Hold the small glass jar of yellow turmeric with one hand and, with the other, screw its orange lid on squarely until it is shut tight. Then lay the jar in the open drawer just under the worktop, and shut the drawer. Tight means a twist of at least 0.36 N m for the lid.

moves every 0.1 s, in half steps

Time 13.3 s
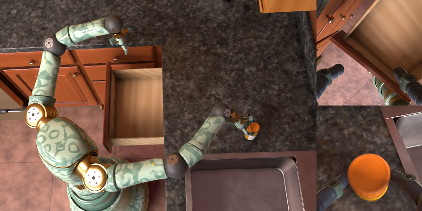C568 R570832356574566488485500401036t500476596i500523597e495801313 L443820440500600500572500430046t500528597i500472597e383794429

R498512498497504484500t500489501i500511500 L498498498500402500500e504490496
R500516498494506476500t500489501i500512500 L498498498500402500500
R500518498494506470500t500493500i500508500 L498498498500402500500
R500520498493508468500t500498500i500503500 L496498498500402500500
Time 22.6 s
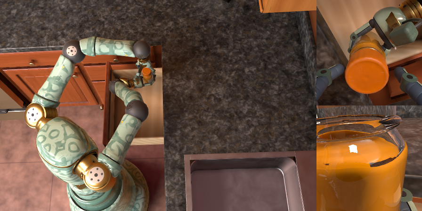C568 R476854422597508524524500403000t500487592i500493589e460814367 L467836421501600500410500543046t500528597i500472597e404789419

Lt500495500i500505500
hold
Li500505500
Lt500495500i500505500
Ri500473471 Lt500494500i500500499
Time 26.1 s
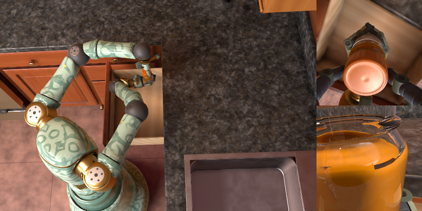C568 R476854422597508524524500403000t500487592i500493590e460814367 L468837421501600501532501405031t500518594i500476595e404801422

L496502496500598502500t500465476i500548455
L498500496500580500500
L498500496500560500500
L498500498500542500500
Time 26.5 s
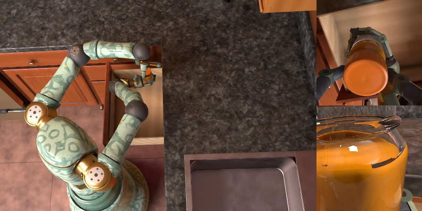C568 R476854422597508524524500403000t500487592i500493590e460814367 L468837420501600501471501404031t500518594i500476595e404802422

L498500498500524500500
hold
L500500496500502500500
hold
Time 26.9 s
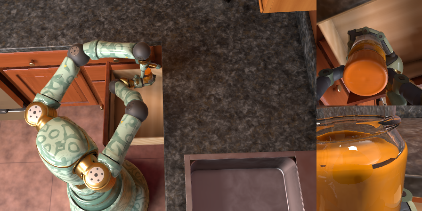C568 R476854422597508524524500403000t500487592i500493590e460814367 L468837421501600501461501408031t500518594i500476595e404802423

hold
L498500498500510500500
L498500498500520500500
L498500496500524500500
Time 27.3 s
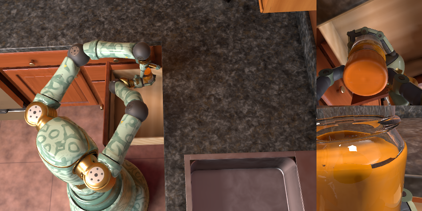C568 R476854422597508524524500403000t500487592i500493590e460814367 L467837421501600501454501411031t500518594i500476595e404802423

L498500496500526500500
L498500498500526500500
L498500498500528500500
L498500498500526500500
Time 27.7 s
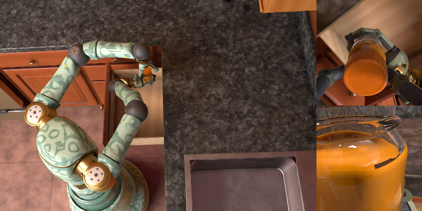C568 R476854422597508523523500403000t500488592i500493590e460814367 L467837421501600501438501422032t500518594i500476595e404803423

L500500496500524500500
Ri500473470 L500500496500518500500
L498500496500512500500
L498500498500508502500
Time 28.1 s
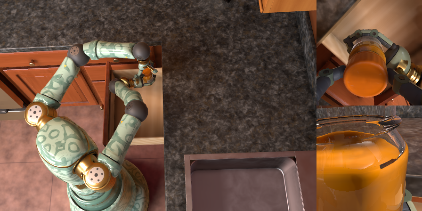C568 R476854422597508523523500403000t500488592i500493590e460814367 L467837421501600500429501430031t500518594i500476595e404803423

L500500498500506502500
L500500498502506500500
L498500498502508500500
hold
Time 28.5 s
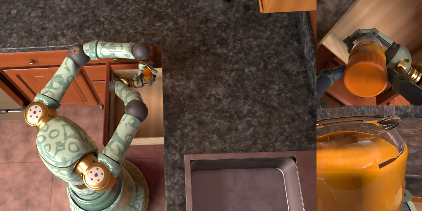C568 R476854422597508523523499403000t500488592i500493590e460814367 L467837421501600501427501432031t500518594i500476595e404803423

hold
Lt500471485i500544469
Lt500489497i500525492
Lt500501500i500499500
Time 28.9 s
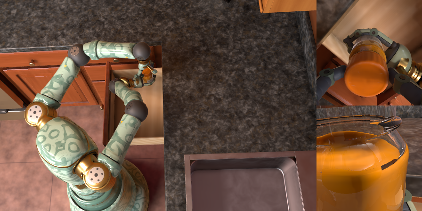C568 R476854422597508523523499403000t500488592i500493590e460814367 L467837421501600501426501432033t500520595i500477595e404803423

Lt500502499i500497500
Lt500503499i500495500
Lt500502500
Li500499500
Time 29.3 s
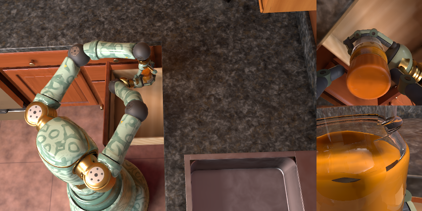C568 R476854422597508524524499403000t500488592i500493590e460814367 L467837421501600501426501433040t500524594i500472595e404803423

hold
Lt500503501i500500501
Lt500504501
Lt500504501i500499501
Lt500502501
L500494496t500501501
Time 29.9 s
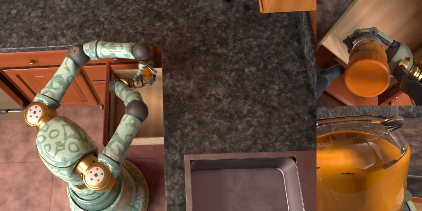C568 R476854422597508524524500403000t500488592i500493590e460814367 L467837421501600501426501433045t500528596i500472596e404803423

L498474496t500501501
L492454501498498498500
L469454515492490497500
R498498496500500502500 L444464533486480497500
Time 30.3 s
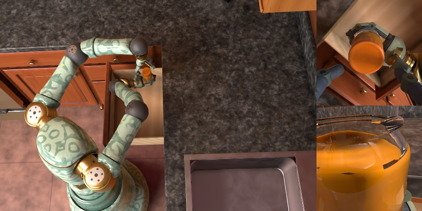C568 R476854422597508524524500403000t500488592i500493590e460814367 L464830422502600498428500431046t500529597i500472596e401800424

R494504497499500510500 L427486544482474497500
R490510495497500518500 L420506547480472498500
R483516491496500524500 L417518545478470496500
R481520490493502533500 L419524541478470496500t500494500i500506501
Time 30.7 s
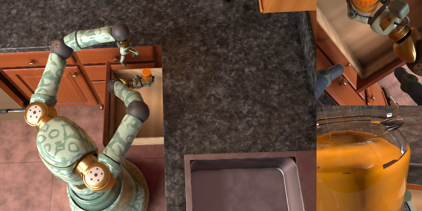C568 R473857421595520524524501403000t500488592i500493590e462814366 L448830433507598483444490418046t500529597i500472596e384804431

R481522488493502537500 L418540529480472498500t500488500i500512501
R481524488493500537500 L419554517482474497500t500488500i500512501
R481524490493500537500 L421564511482474497500t500493500i500507500e412532501
R481524490493502537500 L422568506482474497500t500487496i500518494
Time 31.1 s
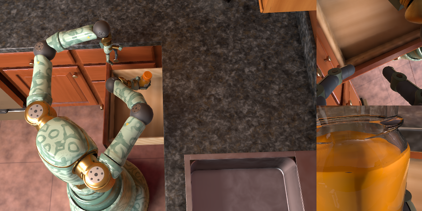C568 R469863419586547521523502403000t500488592i500493590e465815364 L430842438514595471462478410024t500517597i500482597e364811433

R479524488493502537500 L424568504482476495500t500497500i500504500
R481524488493500537500 L424570504482474495500t500486494i500520491
R481524490493500535500 L426570500482474497500t500503502i500496502
R481524490493502535500 L430568498482474497500
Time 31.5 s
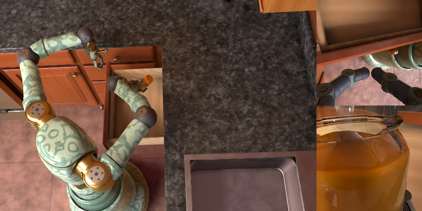C568 R464869417569570517522503402000t500488592i500493590e469817361 L413858439523589461480465409000t500507594i500496593e345817429

R481524490493502537500 L445566494482476497500t500507503
R481524490493500537500 L461564493486480497500
R481524490493500537500 L481560494492486499500
R481524490493502537500 L496556496496494500500
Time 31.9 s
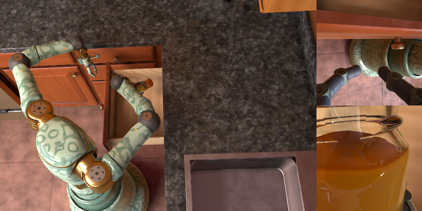C568 R460876416547587512520503402000t500488592i500493590e472822358 L404872439531584456493455411016t500514597i500487597e338821426

R481526490493502537500 L506554498498498500500
R481524490493500537500 L510552497
R481524488493500535500 L512544495
R483526487493502535500 L510536497
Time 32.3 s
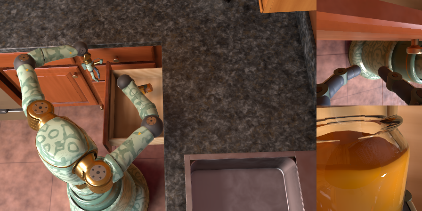C568 R455882414521597507519503402000t500488592i500493590e474827356 L406884438531584455494454411016t500514597i500487597e342825427

R483526489493502537500 L506520498
R485528491495500537500
R487532493495500537500
R489534493493502535500
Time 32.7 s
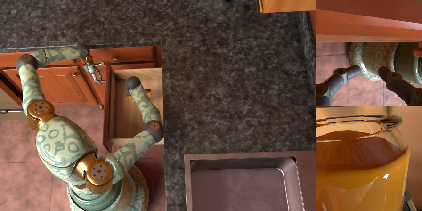C568 R451889412493600502517503401000t500488592i500493590e475834353 L407887438531584455494455411016t500514597i500487597e343826427

R494536495493502535500
R496536494495500535500
R496532494494500529500
R496526496496500520500
